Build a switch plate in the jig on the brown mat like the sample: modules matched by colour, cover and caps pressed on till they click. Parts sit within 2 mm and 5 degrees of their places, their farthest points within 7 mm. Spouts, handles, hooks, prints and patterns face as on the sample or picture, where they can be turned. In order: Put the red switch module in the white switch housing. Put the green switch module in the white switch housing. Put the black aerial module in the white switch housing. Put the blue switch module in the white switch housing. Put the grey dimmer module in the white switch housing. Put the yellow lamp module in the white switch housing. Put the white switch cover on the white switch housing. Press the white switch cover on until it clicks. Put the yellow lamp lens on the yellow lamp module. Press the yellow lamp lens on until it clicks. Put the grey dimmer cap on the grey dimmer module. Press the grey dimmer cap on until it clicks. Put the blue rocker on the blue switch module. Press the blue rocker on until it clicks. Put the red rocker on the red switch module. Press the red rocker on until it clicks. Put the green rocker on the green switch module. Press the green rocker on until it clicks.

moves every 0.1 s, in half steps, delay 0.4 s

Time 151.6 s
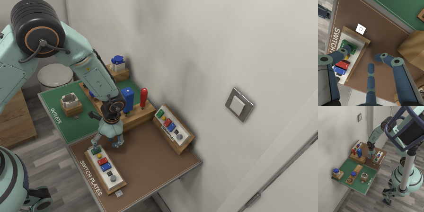C548 R481728398497600497582504557048t500440647i515509646m485509646e443592380

R497520499t500515498i515508501m485508501
R497506499t500507497i534519500m466519500
R499490498t500506498i533519500m466519500
R499478498m476514499
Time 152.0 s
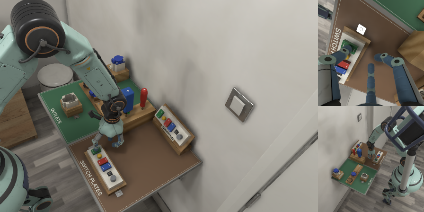C548 R481728398496600497582505557047t500440649i515509646m485509646e443592380

R490470494t500496500
R474458484t500496501
R458446470t500496501
R447440462
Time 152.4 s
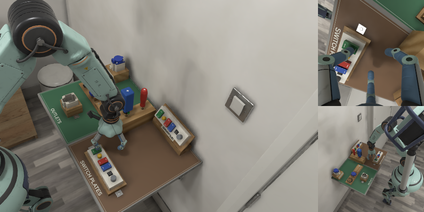C548 R481726398499600499582502557091t500447646i546527647m454527647e441590379

R440440459
R445448463
R456458471
R471470479
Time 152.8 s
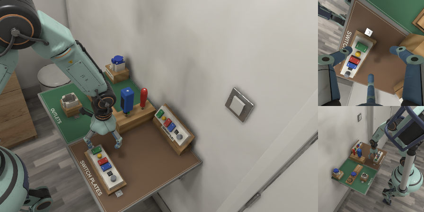C548 R473715392501600500582499557099t500442647i550529647m450529647e429580372

R482482487
hold
R497498499
hold
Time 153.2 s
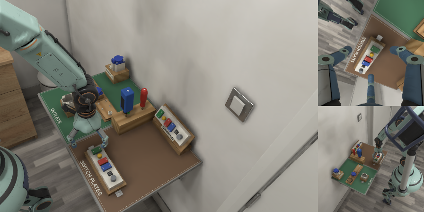C548 R463706386501600500582499557099t500442647i550529647m450529647e415573365

hold
hold
hold
hold
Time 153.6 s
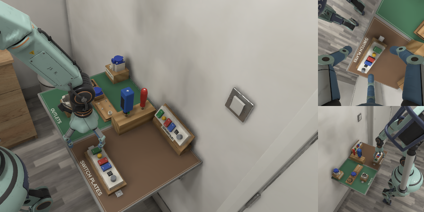C548 R462704385500600500582500557099t500442647i550529647m450529647e414573364

hold
hold
hold
hold
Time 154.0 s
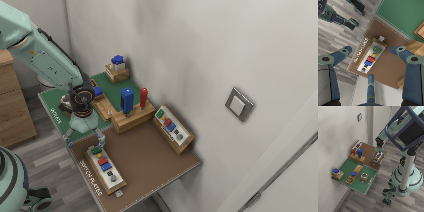C548 R462705385500600500582500557099t500442647i550529647m450529647e414573364

hold
hold
hold
hold
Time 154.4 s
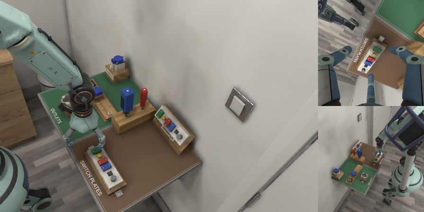C548 R462705385500600500582500557099t500442647i550529647m450529647e414573364

done
